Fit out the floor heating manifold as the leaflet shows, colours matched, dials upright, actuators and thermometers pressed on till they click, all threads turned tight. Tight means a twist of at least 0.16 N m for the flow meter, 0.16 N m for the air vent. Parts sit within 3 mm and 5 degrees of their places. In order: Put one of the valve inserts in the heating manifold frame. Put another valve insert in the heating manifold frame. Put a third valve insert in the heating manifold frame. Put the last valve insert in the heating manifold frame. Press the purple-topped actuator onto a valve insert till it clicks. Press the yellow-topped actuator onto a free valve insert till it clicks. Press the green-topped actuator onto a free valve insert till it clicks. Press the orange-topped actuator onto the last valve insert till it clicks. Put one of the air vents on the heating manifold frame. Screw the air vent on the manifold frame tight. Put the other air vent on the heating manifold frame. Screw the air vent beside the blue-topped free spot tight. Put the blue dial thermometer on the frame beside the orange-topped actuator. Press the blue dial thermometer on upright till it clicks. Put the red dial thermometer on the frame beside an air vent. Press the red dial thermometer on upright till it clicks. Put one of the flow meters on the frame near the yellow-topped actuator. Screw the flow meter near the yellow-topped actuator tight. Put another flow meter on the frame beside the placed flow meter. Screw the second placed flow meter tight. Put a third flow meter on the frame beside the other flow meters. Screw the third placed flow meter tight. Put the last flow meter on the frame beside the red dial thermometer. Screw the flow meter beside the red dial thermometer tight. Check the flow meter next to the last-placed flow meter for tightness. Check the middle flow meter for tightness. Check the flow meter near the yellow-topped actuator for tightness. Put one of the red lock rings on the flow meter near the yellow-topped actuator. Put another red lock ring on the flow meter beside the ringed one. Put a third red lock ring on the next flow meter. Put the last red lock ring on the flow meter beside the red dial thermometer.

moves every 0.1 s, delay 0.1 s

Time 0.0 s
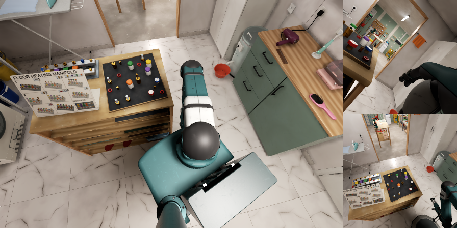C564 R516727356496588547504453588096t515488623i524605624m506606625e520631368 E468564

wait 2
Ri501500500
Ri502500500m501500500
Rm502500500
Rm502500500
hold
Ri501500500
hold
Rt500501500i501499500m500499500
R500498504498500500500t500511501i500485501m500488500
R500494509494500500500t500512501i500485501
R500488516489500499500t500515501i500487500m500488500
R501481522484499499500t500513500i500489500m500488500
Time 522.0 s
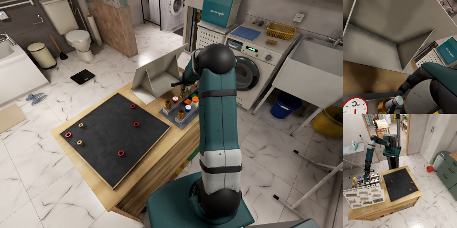C552 R515668431500600500492500600008t513531624i519564625m507545569e527557337 E482552

Rt489506500i510495500
Rt497509499i504492499
Rt506513498i497488497
Rt512516497i493484495
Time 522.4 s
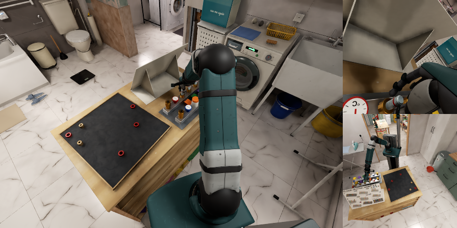C552 R515669431500600500492500600000t505539624i526554624m507545569e527557338 E482552

Rt514511498i494489496
Rt513509498
Rt513510497
Rt513512496i497490495
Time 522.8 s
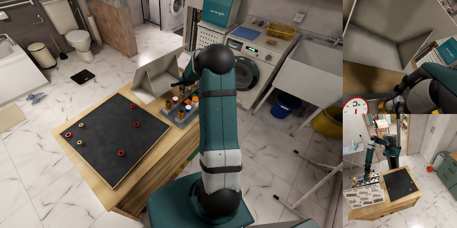C552 R515669431500600500492500600000t507537625i523555625m507545569e527557337 E482552

Rt513514495i497489495
Rt512515494i496488494
Rt512516494i497487494
Rt511517494
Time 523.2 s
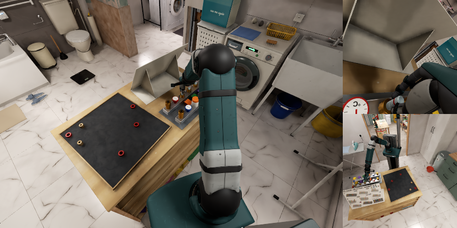C552 R515669431500600500491500600001t510535624i519557625m507545569e527557338 E482552

hold
Rt507500500i497503501
Rt504497500i497506501
Rt500494500i497507501
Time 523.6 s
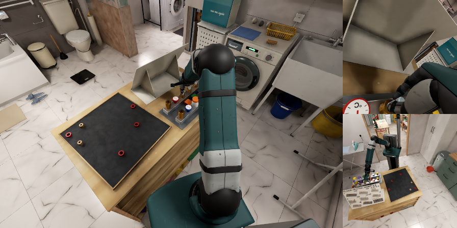C552 R515669431500600500491500600002t517535625i517560626m507545569e527557338 E482552

Rt497495500i500505500
Rt492499499i505501499
Rt488503500i510498500
Rt488506500i511495500
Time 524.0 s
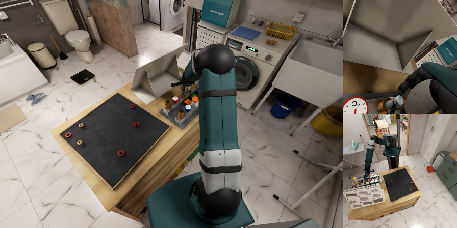C552 R515669431500600500492500600006t508532624i523563626m507545569e527557338 E482552

Rt493507500i506494500
Rt502511499i499490498
Rt510514497i494485495
Rt513515496i494484494
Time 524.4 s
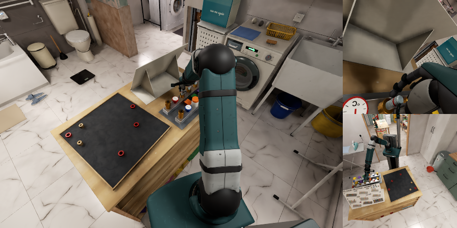C552 R515669431500600500492500600000t505539624i525555625m507545569e527557338 E482552

Rt514510498i496490496
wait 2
Rt514512497i497490496
Rt514513496
Ri496489495
